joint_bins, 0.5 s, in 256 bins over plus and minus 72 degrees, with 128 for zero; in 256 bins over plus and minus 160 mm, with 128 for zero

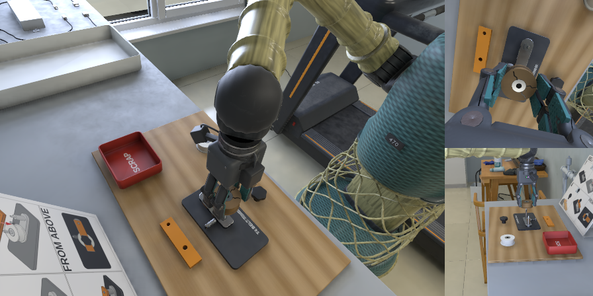R joints 124 16 62 80 -54 -81 -51, 812 32 960, 0 -1 -100, -97 -24 0, 53. Torso joints 425. Camera 980 260 1397, -36 -58 -73, -90 43 10

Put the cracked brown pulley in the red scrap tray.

125 135 125 118 125 123 115 98 129
